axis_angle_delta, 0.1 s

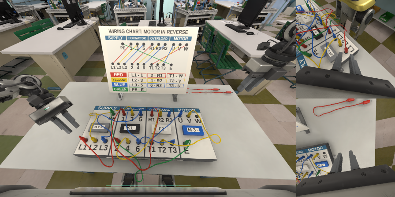R 412 -400 215, 0 0 -100, 0 -100 0, 21. L 282 306 119, -45 -56 -69, -64 74 -19, 21. Base. Head 0 50. Camera 117 0 500, 64 0 -77, 0 -100 0

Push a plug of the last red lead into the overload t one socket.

right position: 0.0 0.0 0.0
left position: 0.7 0.5 1.0; rotation: -0.26 -0.68 -0.69 15.6
base: 0.0 0.0 0.0
head: -0.1 -0.1
